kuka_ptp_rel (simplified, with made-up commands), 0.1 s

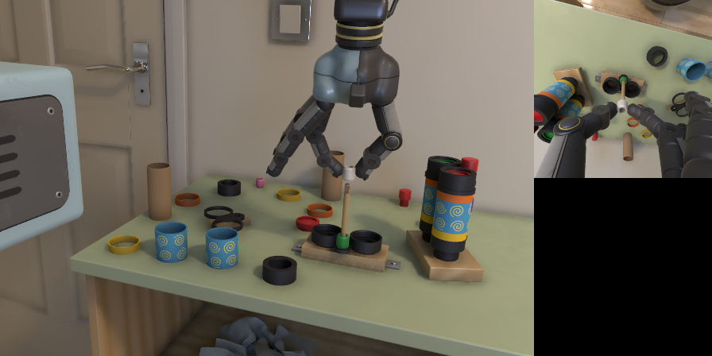R joints 34 39 27 116 -33 21 -90, 685 -113 944, 20 5 -98, -27 96 0, 14, tips 0 -21 176, 30 106 171, 0 17 178, -30 107 171. Torso joints 583. Camera -14 -318 1144, 86 42 -30, 44 -90 3

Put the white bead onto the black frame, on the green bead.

PTP_REL {A1 -0.01, A2 0.14, A3 -0.14, A4 0.03, A5 -0.11, A6 -0.19, A7 0.00}
GRIP(0.0)
